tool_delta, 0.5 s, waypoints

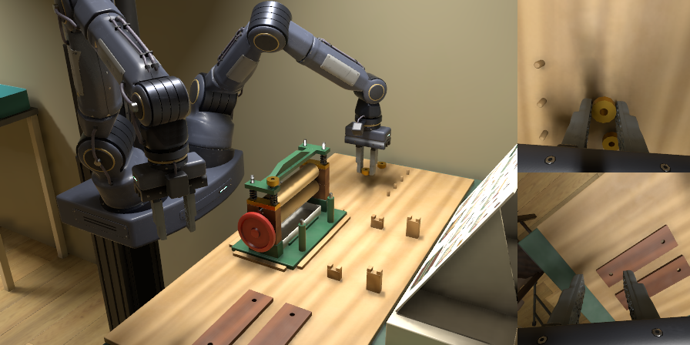R -162 474 821, 0 100 0, 89 0 46, 41. L 262 632 1368, 0 100 0, -84 0 54, 25. Base. Camera 691, -2 42 91, 100 5 0

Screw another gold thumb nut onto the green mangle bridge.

R500499500500500500500 L612520353500500500487
